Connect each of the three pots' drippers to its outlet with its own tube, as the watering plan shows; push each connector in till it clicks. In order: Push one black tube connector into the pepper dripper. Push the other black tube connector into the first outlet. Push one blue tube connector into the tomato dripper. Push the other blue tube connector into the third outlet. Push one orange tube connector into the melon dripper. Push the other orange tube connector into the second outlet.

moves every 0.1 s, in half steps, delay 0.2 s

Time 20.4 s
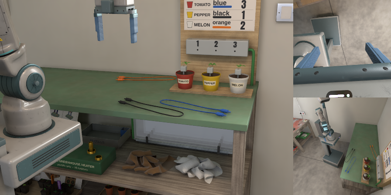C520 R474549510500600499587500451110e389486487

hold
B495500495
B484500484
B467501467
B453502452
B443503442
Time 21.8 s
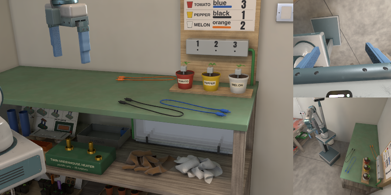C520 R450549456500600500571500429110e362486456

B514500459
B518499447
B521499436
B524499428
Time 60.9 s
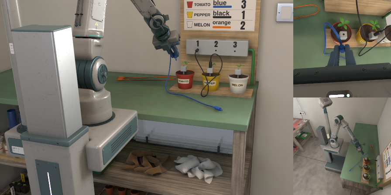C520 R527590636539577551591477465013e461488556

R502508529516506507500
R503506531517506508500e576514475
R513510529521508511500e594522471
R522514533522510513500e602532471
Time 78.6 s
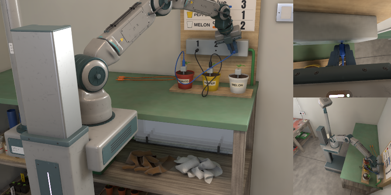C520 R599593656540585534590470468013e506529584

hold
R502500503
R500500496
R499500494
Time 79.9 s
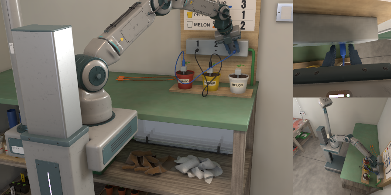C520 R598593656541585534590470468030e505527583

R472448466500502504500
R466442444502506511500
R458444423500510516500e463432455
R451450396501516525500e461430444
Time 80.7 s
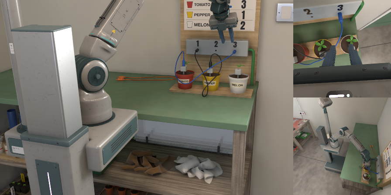C520 R582575628526591531588491454030e492504566

R368514498497526537500
R354522518496524535500
R349526529495526534500
R347526532493526535500
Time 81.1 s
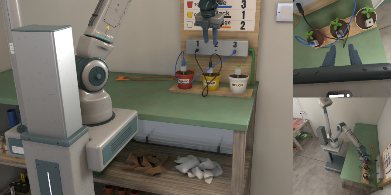C520 R558576625509596527578510439030e482496563

R347526532491526536500
R350526530490526534500
R348526531488526533500
R352526538488526533500
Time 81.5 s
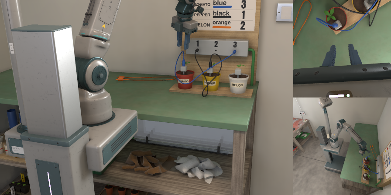C520 R531581631493597523564522426030e474493563

R361528545488526533500
R376532561486526532500
R389536579486526532500
R400540598484524531500
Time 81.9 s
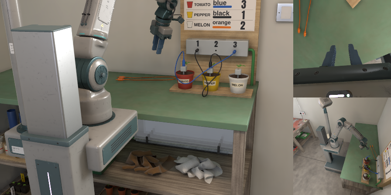C520 R500587641474595518541527413030e467493567

R408544607482524532500
R411546615481524530500
R412546617481526530500
R413544619481524530500
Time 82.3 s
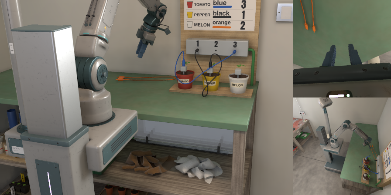C520 R481595662457590512520522404030e469504585

R416544616480524529500
R419546613480522529500
R422546603481520526500
R440554583485516521500
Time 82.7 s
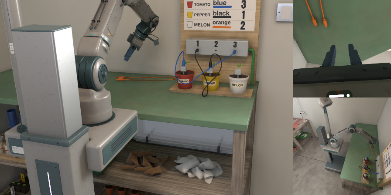C520 R464604685442581507501510400030e470524604

R457560561489512516500
R479564534495508510500
R492560517
R500544504
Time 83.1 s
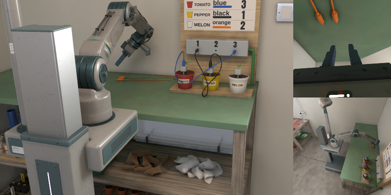C520 R454616698434575505491499400030e470543615

R501530502
hold
R500506500
hold
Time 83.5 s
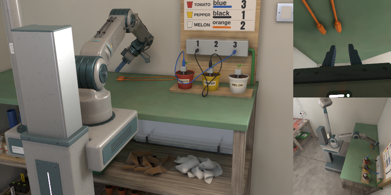C520 R454623699433574506491500400030e470547616

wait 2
R511510503500496500500
R521522504500492500500
R524536504500490500500
R518540506
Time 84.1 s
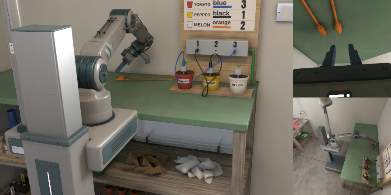C520 R454624699433574506492500400030e471548617

R508538502500496500500
R503534501
R500524500
R500514500
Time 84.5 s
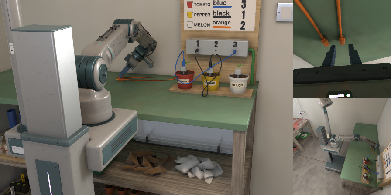C520 R458632700433574502497500400030e473560619

R500506500
R500502500
hold
R500498500500500500470
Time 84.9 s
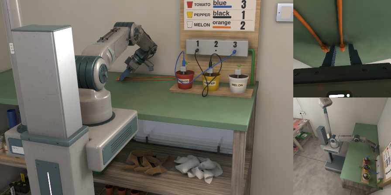C520 R458635699433574502497500400030e473561619

hold
R500500500
hold
hold
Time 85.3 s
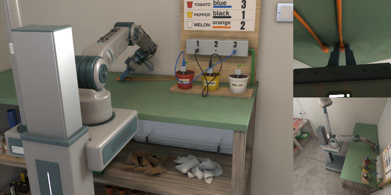C520 R458635699433574502497500400013e473561619

hold
R500492500
R500484500
R500468500
R501454497
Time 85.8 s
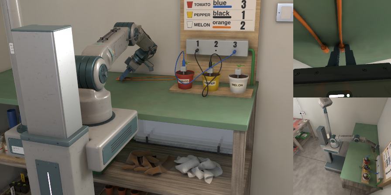C520 R458634700433574502497500400013e473560619

R507442489502498496500
R517436473505496492500
R534434449511494487500
R551436427515490479500e491364442
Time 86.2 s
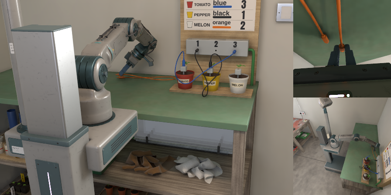C520 R458626699434575502497500400013e473555618

R565438407519488474500
R569438397522486470500
R574438392522486468500
R578436389522486468500
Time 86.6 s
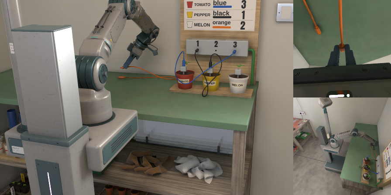C520 R467614686443582507503511401013e471529607

R578436389522484468500
R578436389522484468500
R579436391521484466500
R585438394521486466500
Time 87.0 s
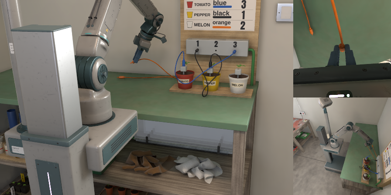C520 R484599661463591518519526405013e468501581

R595450402521486466500
R606464412519486465500
R621482426516484465500
R635494437515486463500
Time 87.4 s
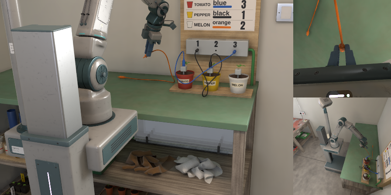C520 R498589643479594528533534412013e465491565

R644502441515486463500
R645504442514486461500
R645506442512486462500
R646506444512486462500
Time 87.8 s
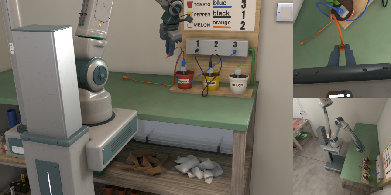C520 R524587629499593537550533420013e467489556

R644504445514486461500
R640504450514486461500
R631504472512488462500
R618508501512488462500
